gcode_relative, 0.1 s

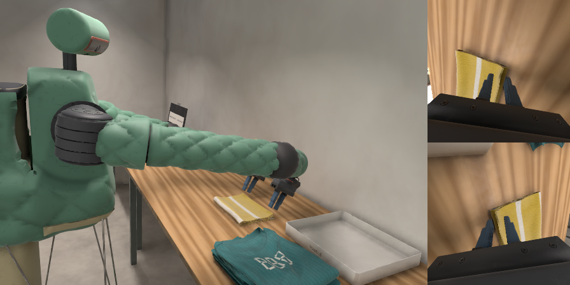R 867 -13 56, -47 0 -88, -88 0 47, 24. L 861 206 54, -47 -1 -88, 88 1 -47, 24. Base. Camera 29 -1081 644, 43 87 -23, 90 -43 5

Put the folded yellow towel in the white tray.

T1 G91 G1 X0.2 Y-0.2 Z1.0 A0.0 B0.0 C0.0 S25.5
T2 G91 G1 X0.3 Y-0.2 Z0.9 A0.3 B0.0 C0.0 S24.2
